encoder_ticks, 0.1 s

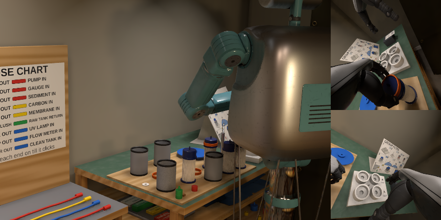R joints 17 15 -10 118 9 -93 16, 461 -225 248, 0 0 -100, 100 0 0, 96, tips 15 -12 123, 21 106 124, 4 106 125. L joints 43 9 -75 92 14 -70 48, 415 -63 153, 2 3 -100, -87 50 0, 58, tips 15 -8 124, 24 -81 126, 6 -81 126. Torso joints 487. Base. Camera -1206 910 658, 92 -34 -21, -34 -94 3
2236,2213,1931,3388,2154,989,2226,96,15,-12,123,21,106,124,4,106,125,2536,2152,1195,3100,2211,1251,2589,58,15,-8,124,24,-81,126,6,-81,126,487,0,0,2048

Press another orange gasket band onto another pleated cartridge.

2236,2213,1931,3388,2154,989,2226,96,15,-12,123,21,106,124,4,106,125,2544,2144,1172,3084,2199,1253,2603,43,16,-21,123,23,-75,125,6,-75,124,487,0,0,2048
